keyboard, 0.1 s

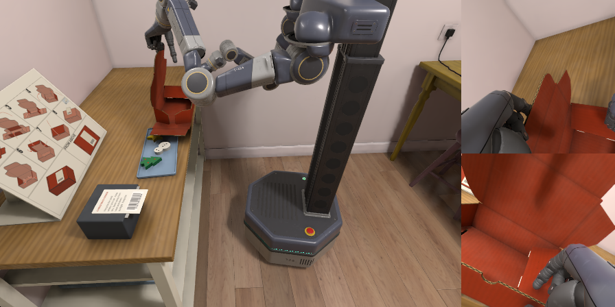R -181 488 1050, -28 94 -17, -96 -28 3, 12, tips 15 26 125, 16 64 125, 7 43 73, -10 41 65, -21 39 59. L -251 304 966, -1 100 0, 72 1 -69, 67, tips 15 12 123, 15 -96 126, 7 -44 74, -10 -40 66, -21 -39 59. Base. Camera 1310, -1 63 78, 100 2 0

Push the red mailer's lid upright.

R> x1 L> a1 r5 x1
